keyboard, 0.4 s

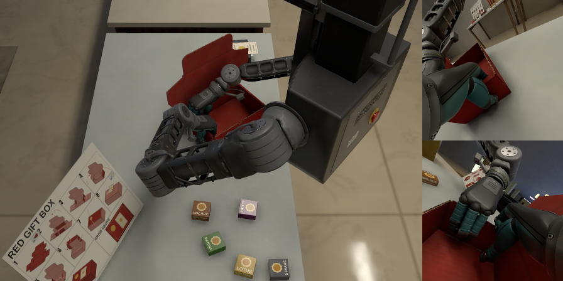R -54 1353 1210, -34 92 -22, -76 -40 -52, 31, tips 15 -3 125, 20 42 64, 5 45 68, -10 37 59. L -6 1381 1149, 2 100 5, -81 5 -58, 3, tips 15 -37 123, 20 -55 125, 2 -54 123, -13 -55 120. Base. Camera 1416, 1 77 64, 100 -1 0

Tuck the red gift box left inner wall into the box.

R> d3 f8 w1 x1 L> f5 s1 x3 index 0 0 1 ring 1 1 0
